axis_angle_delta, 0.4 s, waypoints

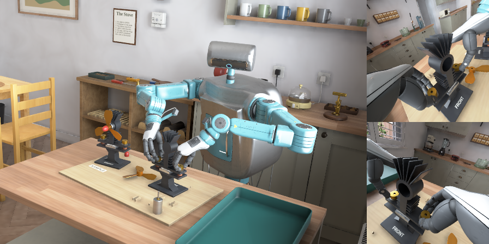R 557 126 127, -18 38 -91, 91 42 -1, 20, tips 15 30 124, 21 63 124, 4 68 125. L 523 238 127, -1 -34 -94, -100 3 0, 16, tips 15 -31 124, 22 -64 126, 4 -60 124. Base. Camera 1312 1338 707, -55 -78 -29, -83 56 7

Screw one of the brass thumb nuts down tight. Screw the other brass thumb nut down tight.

right position: 0.4 0.2 0.0; rotation: -0.06 -0.07 1.00 1.5; gripper: 2.4; thumb: 0.0 -0.1 0.0; index: 0.0 0.3 0.0; middle: 0.0 0.3 0.0
left position: 0.0 0.0 0.0; rotation: -0.02 0.00 1.00 1.5; gripper: 1.9; thumb: 0.0 0.1 0.0; index: 0.0 -0.1 0.0; middle: 0.0 -0.2 0.0
base: 0.0 0.0 0.0
